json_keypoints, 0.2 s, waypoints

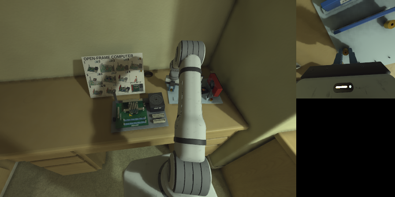R 667 -177 26, -1 -1 -100, -42 -91 1, 19. Camera -1 136 778, 63 -12 -77, -19 -98 0
{"arm": {"points": [668.1, -176.0, 145.9, 675.1, -159.3, 25.8, 658.7, -194.2, 26.1]}}

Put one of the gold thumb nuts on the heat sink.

{"arm": {"points": [667.9, -175.9, 145.9, 671.1, -167.6, 25.8, 662.7, -185.7, 25.9]}}
